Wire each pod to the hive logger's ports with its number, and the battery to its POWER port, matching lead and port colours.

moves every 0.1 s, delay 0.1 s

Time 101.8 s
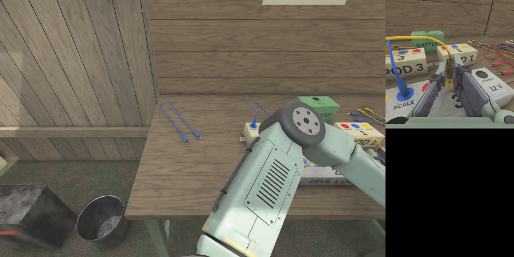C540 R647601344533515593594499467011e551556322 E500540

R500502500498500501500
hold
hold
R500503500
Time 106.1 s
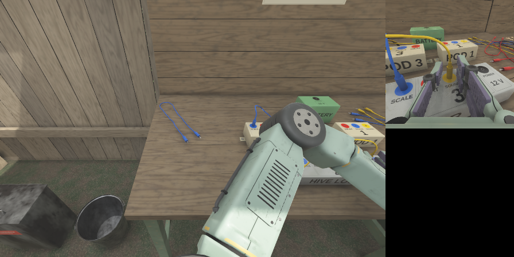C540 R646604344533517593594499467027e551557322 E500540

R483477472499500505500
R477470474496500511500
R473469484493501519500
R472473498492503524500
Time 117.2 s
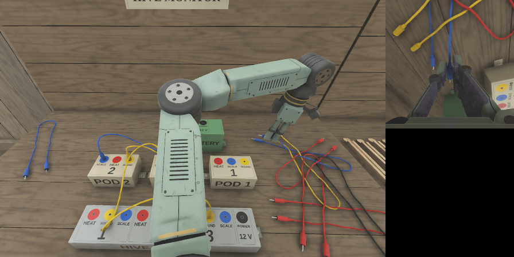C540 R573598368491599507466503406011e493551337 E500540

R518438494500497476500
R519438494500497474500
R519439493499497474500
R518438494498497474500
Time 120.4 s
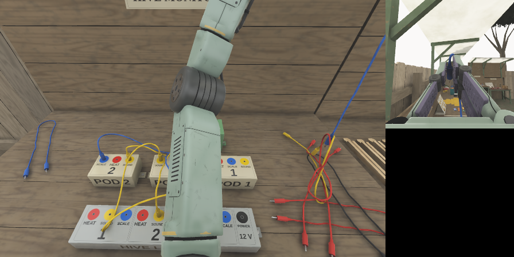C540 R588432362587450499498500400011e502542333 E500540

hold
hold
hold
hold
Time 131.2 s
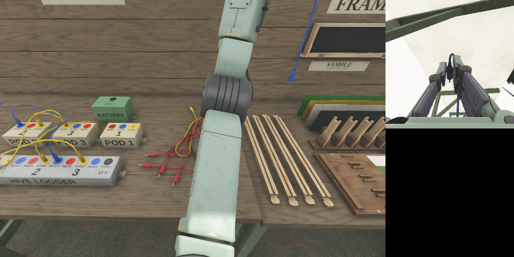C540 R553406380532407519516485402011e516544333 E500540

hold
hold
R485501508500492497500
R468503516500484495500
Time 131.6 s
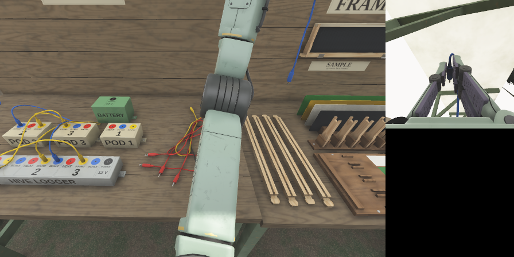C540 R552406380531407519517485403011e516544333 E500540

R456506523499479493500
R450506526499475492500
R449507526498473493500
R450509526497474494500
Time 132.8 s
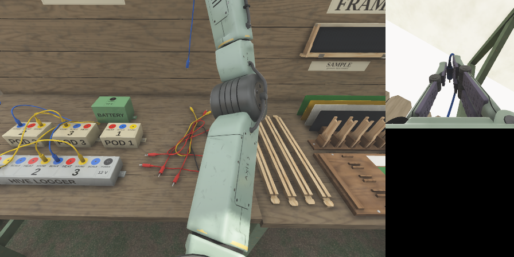C540 R497418408484410540588469465011e524544331 E500540

R465520518492479503500
R460525519492477505500
R461530519493476508500
R462536518493476511500
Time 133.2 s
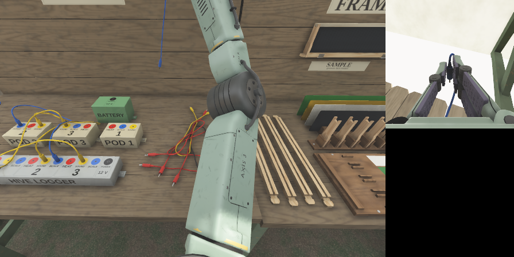C540 R481427416476413543596472499011e523544331 E500540

R467542517493476512500e488529513
R471547514494477512500e494532511
R478553511494478511500
R484555508495481509500
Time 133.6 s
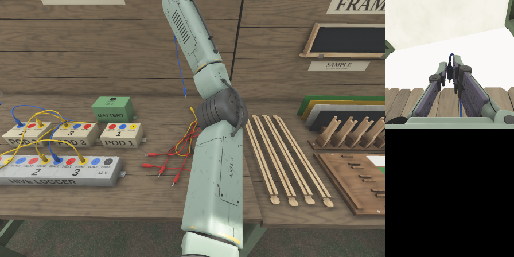C540 R467446423476413544594491534011e517556337 E500540

R490550505497488506500
R495544502499494503500
R498535501e511525498
R499529501
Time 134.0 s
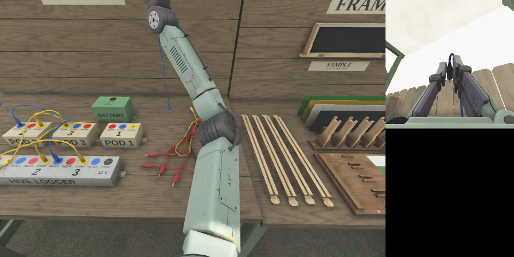C540 R463467425476413544587500549011e519574339 E500540

R499514500
R500504499
hold
R501500500
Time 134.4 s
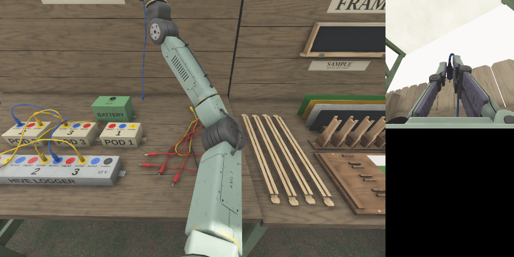C540 R463472425476413543587500549011e521578339 E500540

hold
hold
R498513499
R496527496499500499500
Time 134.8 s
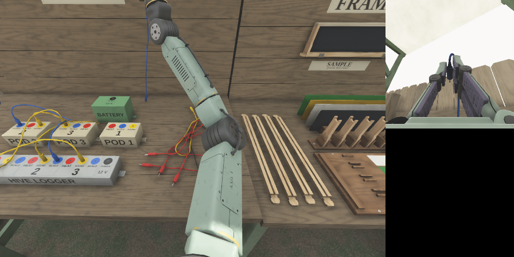C540 R463472425476413543587500549011e521578339 E500540

R493538492496498494500
R490539487493497489500e520535490
R490532485491496487500e522526489
R490523485492495487500
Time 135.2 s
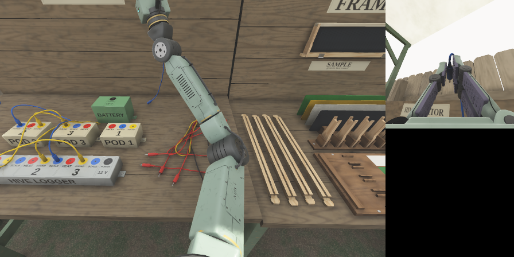C540 R460489421466420549586495551011e525592337 E500540

R490517485493495486500
R490518486491495485500
R487522484488494482500
R485526483485493478500
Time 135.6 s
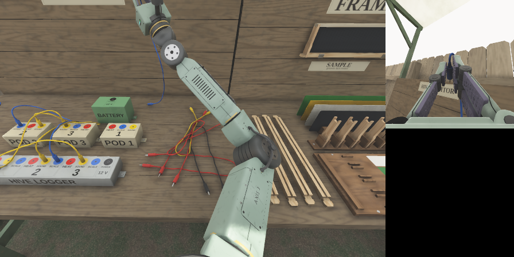C540 R456497415447435555580485559011e543586330 E500540

R484528482484493476500
R484528482484492476500
R483529482484492476500
R483530483484493477500e500449475
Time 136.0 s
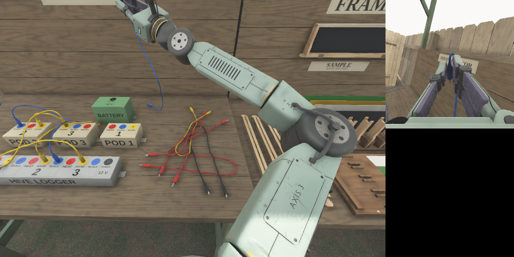C540 R449509407424471559565474571011e560556315 E500540

R482533483483493478500
R483538485482493480500e491477494
R481546485484495486500e493487498
R481552486487498493500e496494499
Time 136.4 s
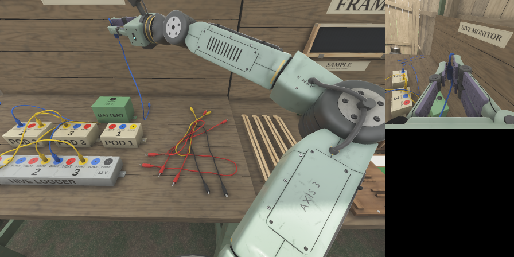C540 R441525400416510553550476584011e558539307 E500540

R483558487491499499500e499498500
R486560489493500503500e500501501
R489561491493501504500
R490563492493501504500
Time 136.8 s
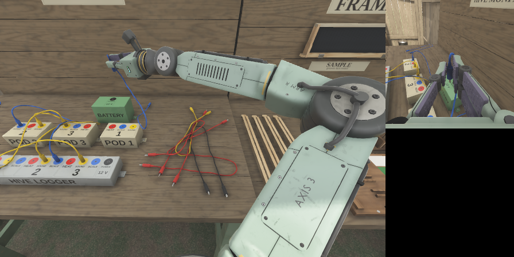C540 R435550394415517550549487586011e557537307 E500540

R493561492494501503500
R495560491495501503500
R496554490496501502500
R498546490497501501500
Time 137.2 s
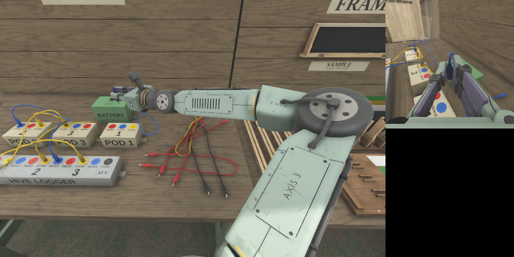C540 R432576391415517550551498586011e557544311 E500540

R499537489
R499529490499500500500
R500516495
hold
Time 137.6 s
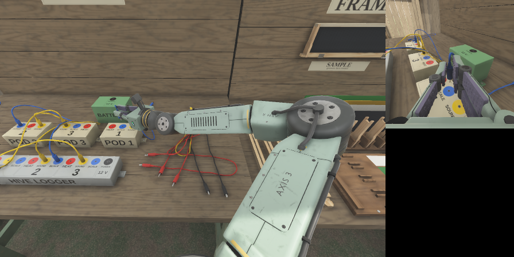C540 R431591387415517550551500586011e557549314 E500540

R500500500
hold
R500501500
R500507500499500501500
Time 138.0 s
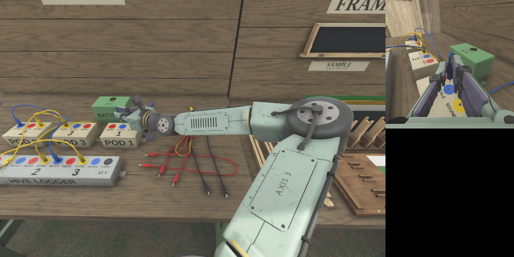C540 R431591387415518550551500586011e557550314 E500540

R500512500
R500514500
R500512500
R500510500
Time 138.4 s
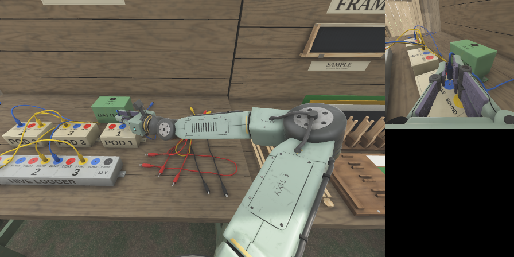C540 R431596387415517550551501586011e558554316 E500540

R500508500
R500504500499500500500
hold
hold
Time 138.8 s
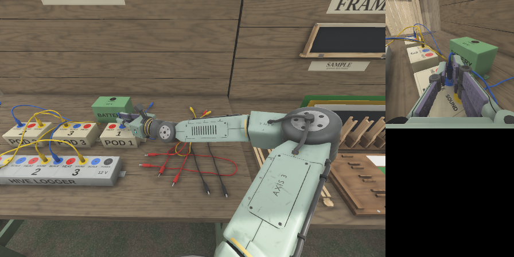C540 R431598387415517550551501586011e558556316 E500540

R500506500499500499500
R500510500499500498500
R499514501498500497500e493491503
R499515501497500496500e492489503
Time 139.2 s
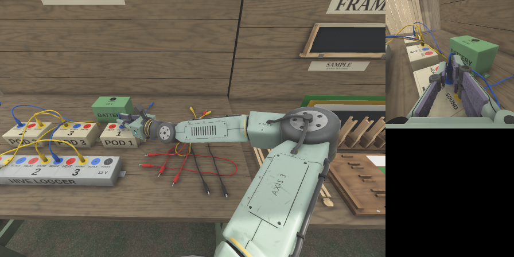C540 R431600387415518550551501586011e558556317 E500540

R500515500
R500511500
R501505500499500500500
R501499500500500501500
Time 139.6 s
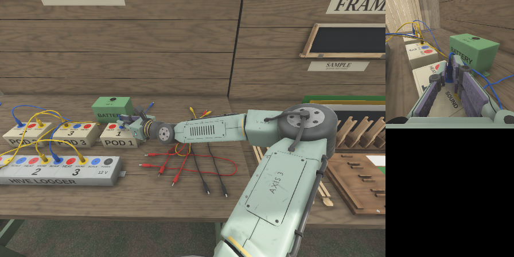C540 R431601387416519550551501586011e556555318 E500540

R501498500500500501500
hold
hold
R500498500500500501515
hold
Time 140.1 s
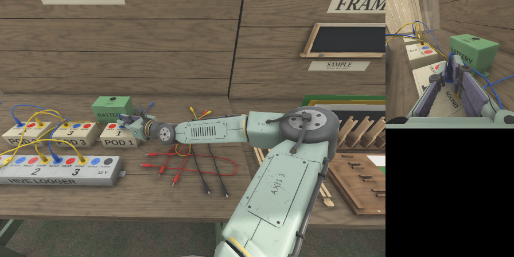C540 R431601387415518550551501586011e558556317 E500540

hold
hold
hold
hold
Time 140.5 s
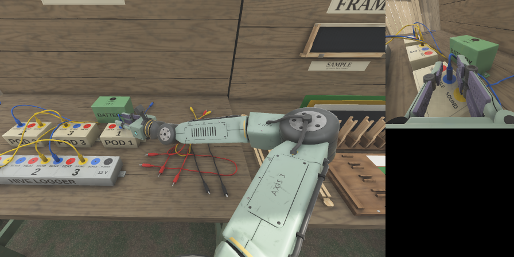C540 R431600387415517550551502586026e558557317 E500540

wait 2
R510495494
R520488489501500499500
R529480486508498495500
R531475486515497491500
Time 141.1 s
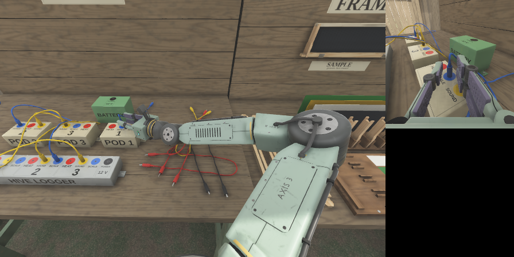C540 R436598384416517551552501586026e562555313 E500540

R529474491520496488500
R523476497523495486500
R519480502523495486500
R518481505523495487500
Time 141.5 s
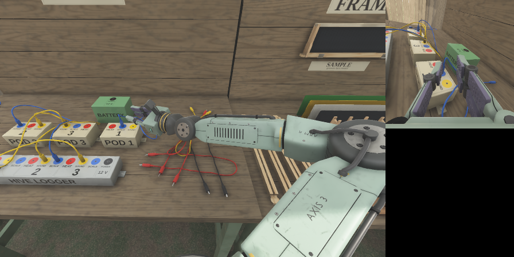C540 R447587380416518551544470584026e571553300 E500540

R516483506523495486500
R516485508522495484500
R515487510519495481500
R514489510516496479500
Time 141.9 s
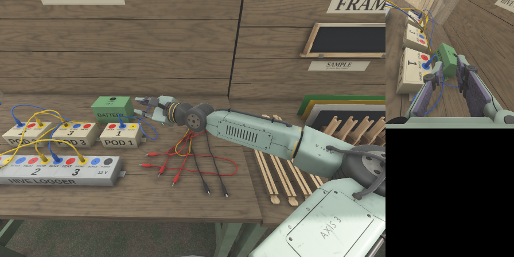C540 R455580383416519551528435571026e577565296 E500540

R513491510514495478500
R513493510513494477500
R513495512512494477500
R513496512511493477500
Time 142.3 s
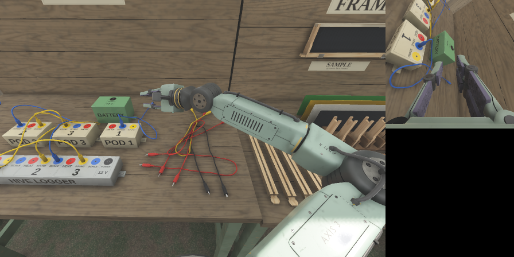C540 R461576387421535550498416555026e577566297 E500540

R514497512510492476500e491481508
R515499512510491476500e490480508
R513500511508492478500e490482508
R511502510506492480500e489485509
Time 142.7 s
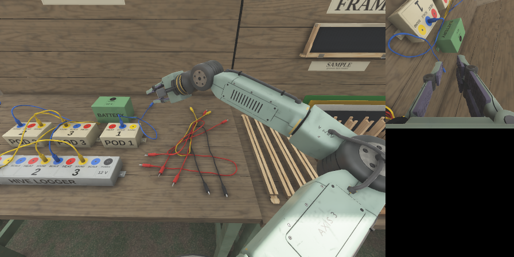C540 R467575393431553548462416538026e573560301 E500540

R511502509505492482500e490487508
R509503507503493486500e492490506
R505501504502496492500
R501501501501499497500
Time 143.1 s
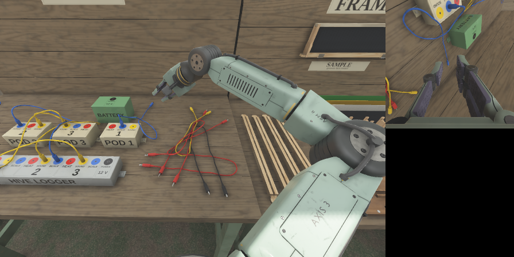C540 R472576396441567545438427527026e569554304 E500540

hold
hold
hold
B503504500
B508510500
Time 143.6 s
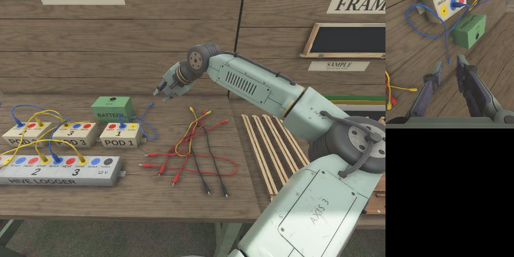C540 R472576397442568545435428525026e568553305 E500540

B515517499
R499501501 B521524499
B525529499
B528534499
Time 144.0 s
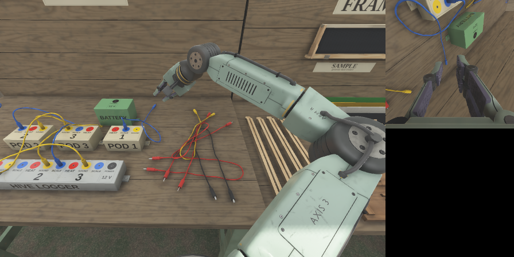C540 R472576397442568545436428525026e568553305 E500540

B532538499
B534539499
B534540499
B534540499
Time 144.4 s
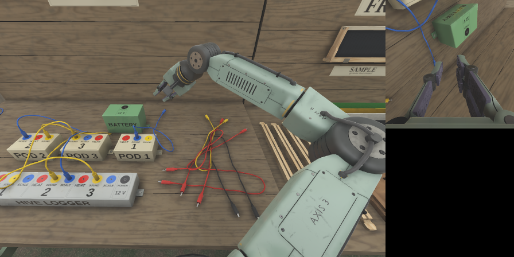C540 R472576397442568545435428525026e568553305 E500540

B533539499
B530535499
B527532499
B523527499
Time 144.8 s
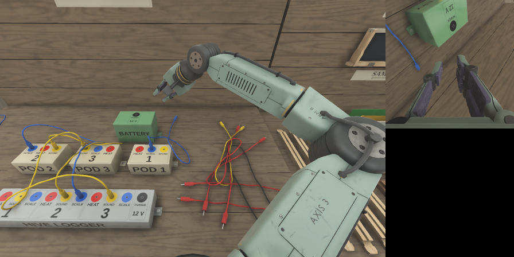C540 R472576397442568545435428525026e568553304 E500540

B518521499
B512514500
B506507500
hold
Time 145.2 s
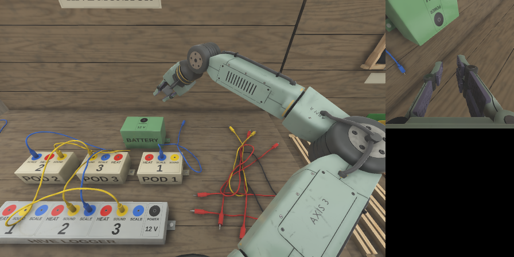C540 R472576397442568545435428525026e568553304 E500540

hold
hold
hold
R501501501500499499500
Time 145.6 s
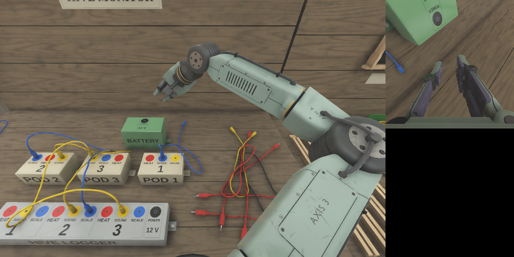C540 R472576397442568545435428525026e568553305 E500540

R505502503501496493500
R509504506502493486500
R513507509502490481500
R516510511501489478500e481484513
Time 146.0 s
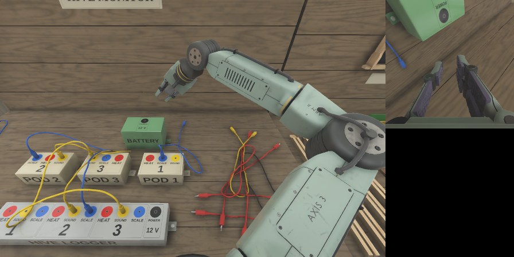C540 R474577398447573543427435520026e566552306 E500540

R518515512497492476500e476484517
R519518512493496476500e473493523
R519524512489500476500e469503529
R517529511487503477500e465504529
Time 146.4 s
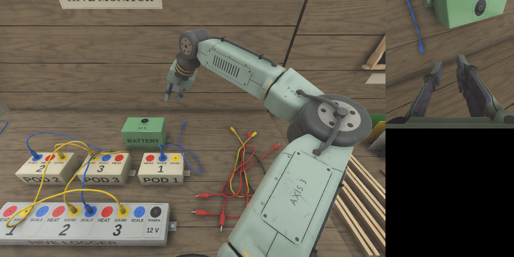C540 R482583403469589534408463512026e557547314 E500540

R513531508488504478500e465499524
R510530505491504482500e470498518
R507529502494503488500
R505526501
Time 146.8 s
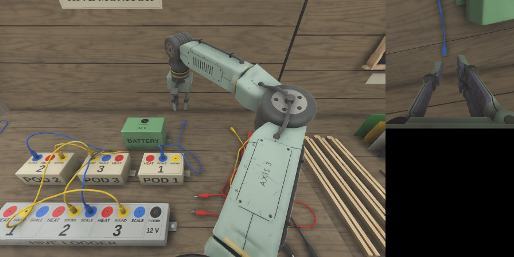C540 R488595406499598519402495520026e543548324 E500540

R502515500
hold
R500500500
hold
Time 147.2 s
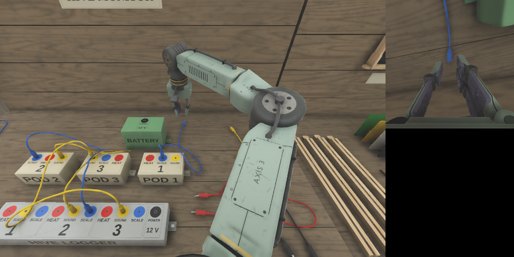C540 R489602407503599517402500521026e542550326 E500540

hold
hold
R500516500500502500500
R500532500500503500500
R500536500e504512502
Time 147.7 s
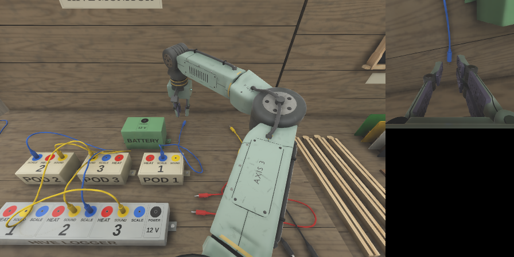C540 R489604407504598517402500522026e543552326 E500540

R499527500500501500500e502509502
R500519499e502507501
R500514499e502507501
R500507500
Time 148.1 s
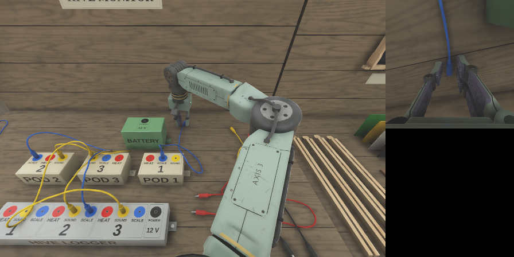C540 R489617407504599517403500524026e544557327 E500540

hold
hold
R500502500500500500474
hold
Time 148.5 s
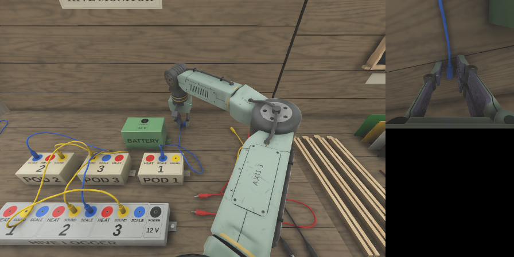C540 R489618407504599517403500524026e544558327 E500540

hold
hold
hold
hold
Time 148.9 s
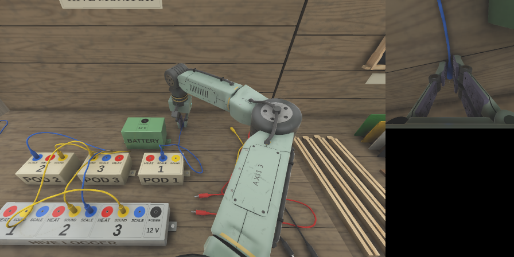C540 R489618407504599517403499524012e544558327 E500540

hold
hold
hold
hold
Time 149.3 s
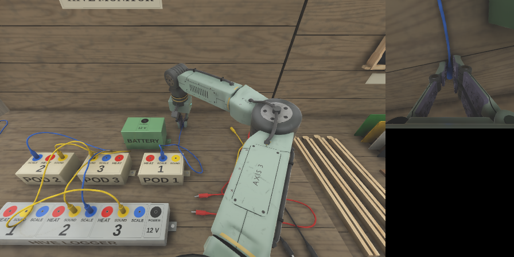C540 R489618407504598517403499524011e544558327 E500540

R501489500
R501474500
R499456500e493479497
R498445500e490474496
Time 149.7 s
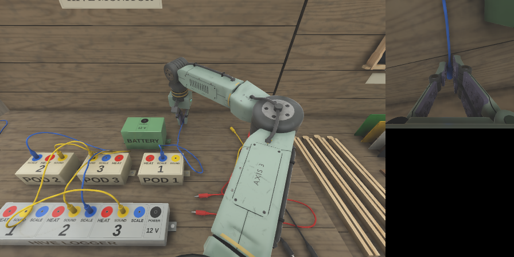C540 R489611407504599517403500524011e544556326 E500540

R499441500501497499500e490473495
R499440500502492499500e492481497
R498442499504485499500e497488497
R497443499506478498500e499486494
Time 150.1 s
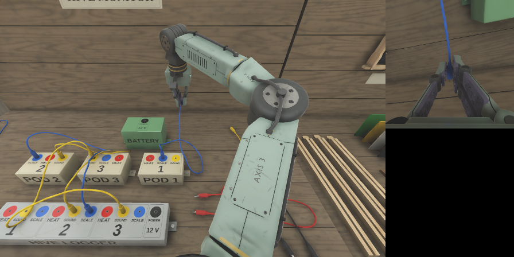C540 R488586406503598519401500516011e540546325 E500540

R496446498508475497500e500482491
R496450497509474496500e501488493
R495456498509475495500e501496497
R495460498509475494500
